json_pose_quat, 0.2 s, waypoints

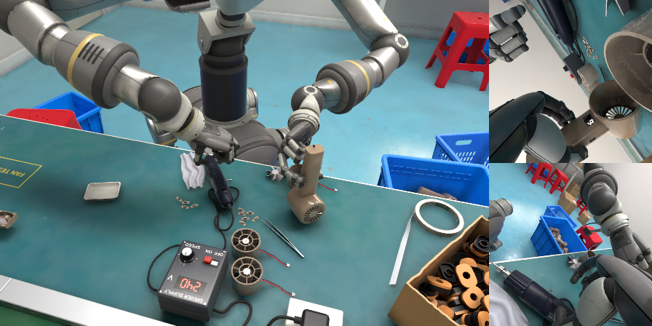R 513 -264 816, 0 0 -100, 21 98 0, 22, tips 17 16 94, 16 66 95, 5 36 57, -9 33 62, -18 33 54. L 673 -149 855, 98 -9 -19, 9 100 -2, 26, tips 13 -19 105, 20 -58 106, 5 -58 106, -8 -36 47, -18 -35 43. Camera 1040 -505 1316, -65 38 -65, 50 87 2
{"right": {"position": [0.513, -0.264, 0.816], "rotation": [0.001, 0.108, 0.994, -0.001], "gripper": 0.022, "thumb": [0.017, 0.016, 0.094], "index": [0.016, 0.066, 0.095], "middle": [0.005, 0.036, 0.057], "ring": [-0.009, 0.033, 0.062], "little": [-0.018, 0.033, 0.054]}, "left": {"position": [0.673, -0.149, 0.855], "rotation": [0.637, 0.030, 0.769, -0.036], "gripper": 0.026, "thumb": [0.013, -0.019, 0.105], "index": [0.020, -0.058, 0.106], "middle": [0.005, -0.058, 0.106], "ring": [-0.008, -0.036, 0.047], "little": [-0.018, -0.035, 0.043]}}

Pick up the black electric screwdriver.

{"right": {"thumb": [0.017, 0.017, 0.095], "index": [0.017, 0.066, 0.096], "middle": [0.005, 0.035, 0.057], "little": [-0.018, 0.033, 0.055]}, "left": {"position": [0.672, -0.149, 0.855], "gripper": 0.012, "thumb": [0.015, -0.047, 0.096], "index": [0.018, -0.041, 0.100], "middle": [0.005, -0.045, 0.101], "ring": [-0.009, -0.035, 0.047]}}
